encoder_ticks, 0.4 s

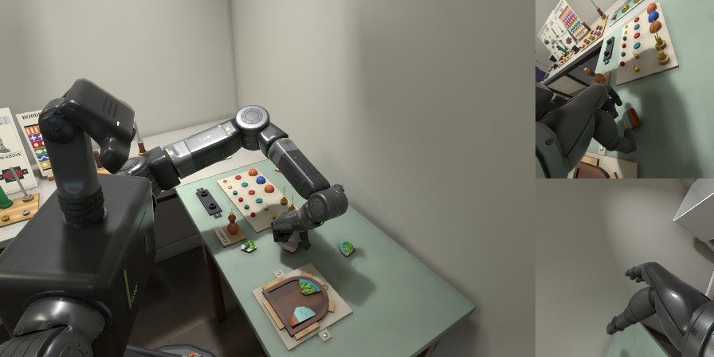R joints 25 24 36 130 -113 67 -103, 477 -324 259, 55 83 9, 83 -56 0, 96, tips 15 -12 123, 21 106 124, 4 106 125, -13 107 122, -28 104 102. L joints 114 28 -114 92 116 -107 -159, 439 197 24, 0 0 -100, 79 -62 0, 31, tips 16 -15 107, 16 -79 108, 6 -44 74, -10 -41 66, -22 -39 59. Torso joints 186. Base. Camera 357 -440 678, 3 83 -56, 100 -5 -2
2331,2326,2457,3526,758,2815,872,96,15,-12,123,21,106,124,4,106,125,-13,107,122,-28,104,102,3341,2367,749,3095,3369,826,242,31,16,-15,107,16,-79,108,6,-44,74,-10,-41,66,-22,-39,59,186,0,0,2048

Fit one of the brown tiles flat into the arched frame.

2331,2326,2457,3526,758,2815,871,96,15,-12,123,21,106,124,4,106,125,-13,107,122,-28,104,102,3326,2365,746,3095,3356,837,246,32,16,-15,108,16,-79,109,6,-44,73,-10,-41,65,-22,-39,59,186,0,0,2048
